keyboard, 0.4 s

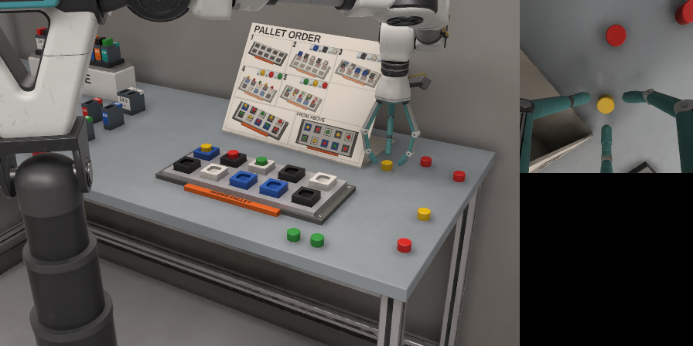R 287 643 1348, 0 100 -1, -20 -1 -98, 51, tips 0 -31 200, 28 16 200, -27 16 200. Base. Camera 675, -1 45 89, 100 2 0

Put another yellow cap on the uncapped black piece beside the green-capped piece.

> f3 x42 thumb 0 11 0 index -13 -7 0 middle 13 -8 0
